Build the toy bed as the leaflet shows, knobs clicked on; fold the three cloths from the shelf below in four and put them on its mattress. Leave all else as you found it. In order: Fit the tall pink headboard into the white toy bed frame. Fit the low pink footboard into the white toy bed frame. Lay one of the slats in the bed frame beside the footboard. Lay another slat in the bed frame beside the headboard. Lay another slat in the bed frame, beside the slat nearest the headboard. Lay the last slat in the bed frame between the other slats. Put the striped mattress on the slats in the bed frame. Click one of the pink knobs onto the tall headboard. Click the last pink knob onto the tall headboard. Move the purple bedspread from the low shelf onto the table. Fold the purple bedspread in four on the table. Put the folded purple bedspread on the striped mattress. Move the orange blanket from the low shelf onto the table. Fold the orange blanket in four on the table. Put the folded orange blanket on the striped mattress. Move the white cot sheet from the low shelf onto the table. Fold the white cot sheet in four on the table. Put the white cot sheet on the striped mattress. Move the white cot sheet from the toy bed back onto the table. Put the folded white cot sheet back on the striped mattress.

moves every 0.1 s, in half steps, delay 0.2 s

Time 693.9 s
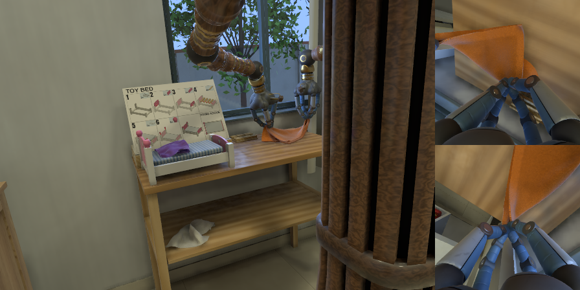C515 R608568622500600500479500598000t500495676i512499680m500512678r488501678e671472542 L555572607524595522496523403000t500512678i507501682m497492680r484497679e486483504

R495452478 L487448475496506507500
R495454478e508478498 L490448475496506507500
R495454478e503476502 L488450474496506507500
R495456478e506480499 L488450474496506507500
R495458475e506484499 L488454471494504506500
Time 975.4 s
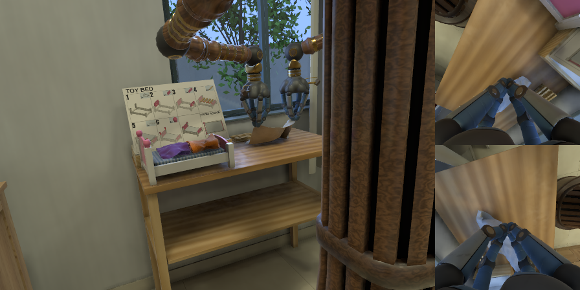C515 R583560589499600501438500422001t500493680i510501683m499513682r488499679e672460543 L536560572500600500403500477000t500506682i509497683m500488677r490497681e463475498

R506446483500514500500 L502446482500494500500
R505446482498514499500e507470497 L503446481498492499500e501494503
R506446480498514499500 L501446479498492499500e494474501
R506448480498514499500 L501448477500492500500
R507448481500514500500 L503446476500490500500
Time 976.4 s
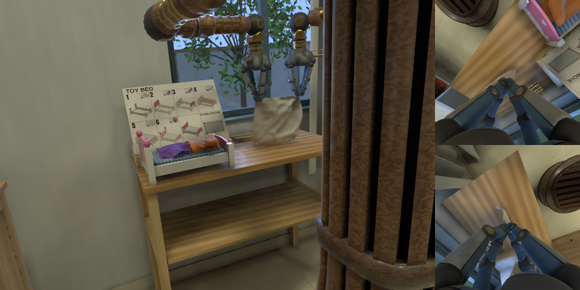C515 R587532580500600501420500441001t500493680i510501683m500513682r488499679e681442538 L537532562500600500407500464000t500506682i509497683m500488677r490497681e456461496

R515474455500512500500e520484484 L513474454
R514478456500510500500e519482486 L513478458
R512482463498508499500e516488489 L509482463
R508492472498506499500e509498494 L507492471
R505492482e505498496 L506494480e500510500
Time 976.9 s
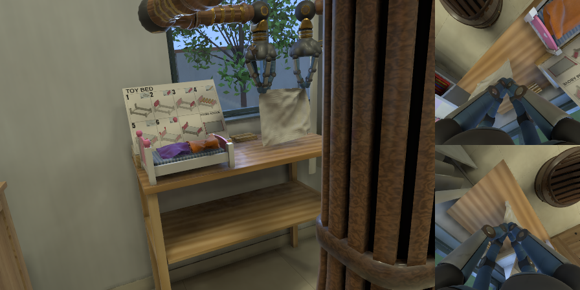C515 R590523570500600501413500450001t500493680i509501683m500513682r488499679e687436533 L541523552500600501408500461000t500506682i509497683m500488677r490497681e453456495

L503496488
hold
R499498497
R499498497500502500500
hold
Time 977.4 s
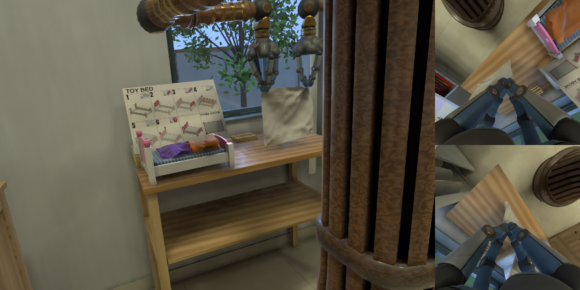C515 R592522566500600500412500453001t500493680i509501683m500513682r488499679e689435531 L542522548500600500408500461000t500506682i509497683m500488677r490497681e452456494

hold
hold
hold
hold
hold
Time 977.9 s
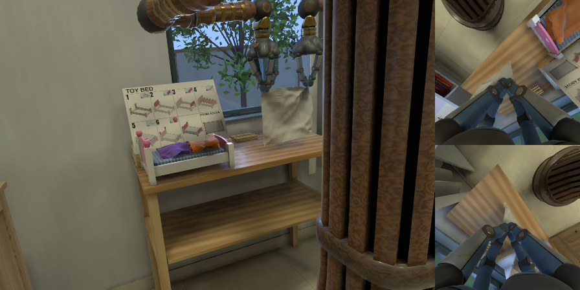C515 R592522566500600500411500454001t500493680i509501683m500513682r488499679e689435531 L542522548500600500408500462000t500506682i509497683m500488677r490497681e453456494

hold
hold
hold
hold
hold
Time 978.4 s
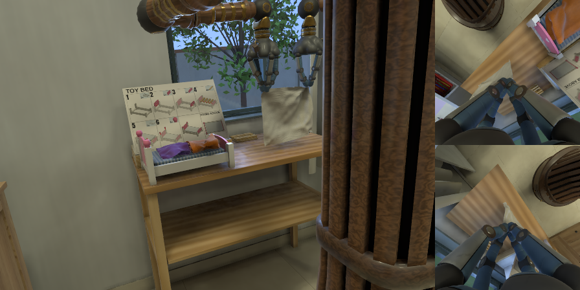C515 R592522566500600500411500454001t500493680i509501683m500513682r488499679e689435531 L542522548500600500408500462000t500506682i509497683m500488677r490497681e453456494

hold
hold
hold
R500504493 L500504493
R503510488 L502510489
R505516484 L502516485
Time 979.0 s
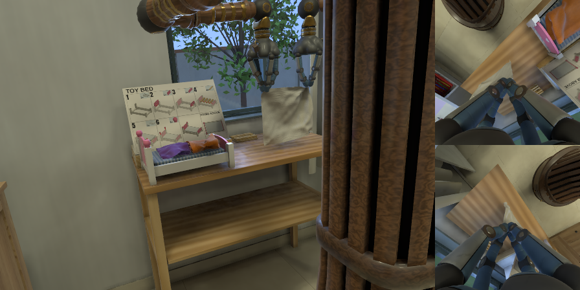C515 R592522566500600500411500454001t500493680i509501683m500513682r488499679e689435531 L542522548500600500408500462000t500506682i509497683m500488677r490497681e453456494

R506522483 L505522482
R506528483 L505528482
R506532487e504516500 L501532487
R501530498 L498532499
R495528511 L494530510
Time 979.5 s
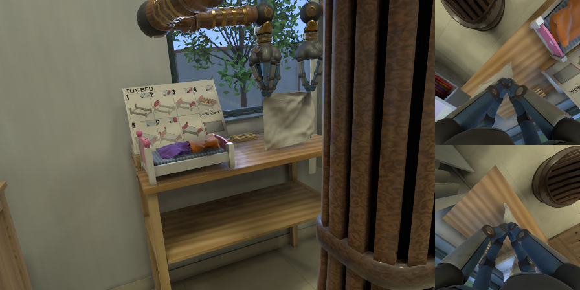C515 R593528563500600500411500454001t500493680i509501683m500513682r488499679e691438530 L543527544500600500408500462000t500506682i509497683m500488677r490497681e452460494

R489528524 L489528524
R487528532 L488528530e510512504
R486526534 L487526532e510510504
R487524532 L487524532e510512504
R486526529 L485526531e510516504
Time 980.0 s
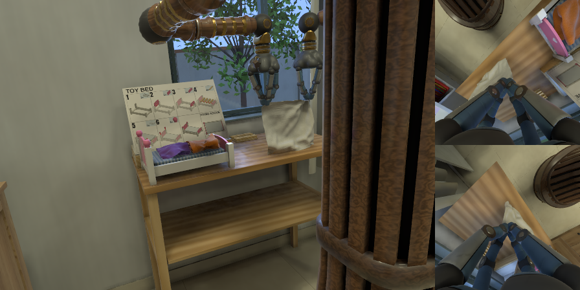C515 R593536566500600500411500453001t500493680i509501683m500513682r488499679e688443533 L542535548500600499408500462000t500506682i509497683m500489677r490497681e453464494

R485524531 L484526532e510516504
R486524534 L486526534e513514506
R486524534 L486526534e515512507
R486524534 L486524534
R486524534 L487522532
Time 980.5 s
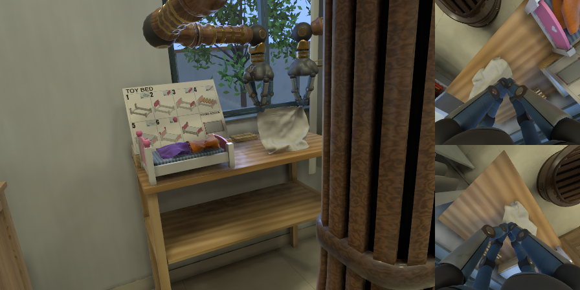C515 R589544577500600500412500453001t500493680i509501683m500513682r488499679e682449538 L538544559500600499408500462000t500506682i509497683m500489677r490497681e456468495

R486522534 L486522534
R486520534e471518519 L485522535
R485520535e465516518 L486520536
R485518538 L486520536
R485520535 L485520535
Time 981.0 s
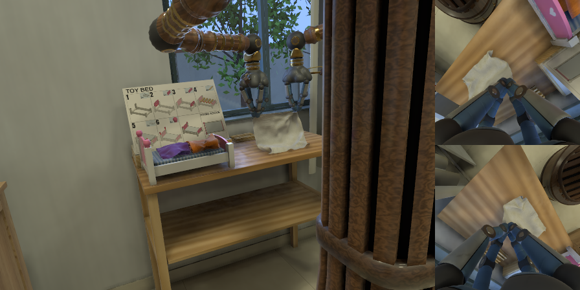C515 R585551587500600499411500454001t500493680i509501683m500513682r488499679e675454542 L534551569500600499408500462000t500506682i509497683m500489677r490497681e460471497

R485518535 L484518537e527504513
R485520535 L485518535
R485518538 L485518535
R485520535e464520512 L485520535
R485518535e461518513 L486520536
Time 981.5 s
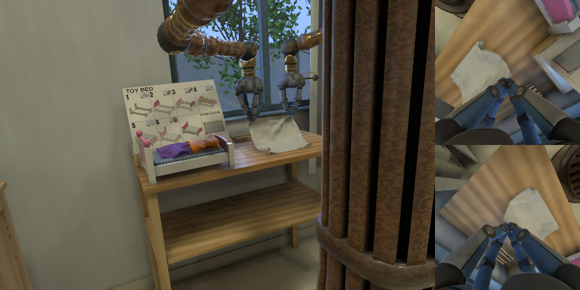C515 R581557598500600499412500453001t500493680i509501683m500513682r488499679e667459545 L530557580500600499408500462000t500506682i509497683m500489677r490497681e465473499

R488516530e464514512 L488516530
R489512524 L489514524
R491506518 L489508517t500492495i488503491m500505498r512503494
R492504512 L494504510t500494494
L498502503t500492493i485503489m500507497r515503492
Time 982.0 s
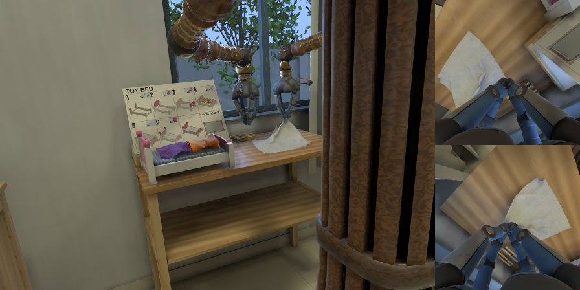C515 R578563608501600499411500454001t500493680i509501683m500513682r488499679e658463548 L527562590501600499408500462000t500506682i509497683m500489677r490497681e473475502

Lt500489492i482502488m500509495r518502490
Lt500490493i485501490m499507496r515501491
Lt500495496i491501494m499501499r508501495
Li491500495r508500495
hold
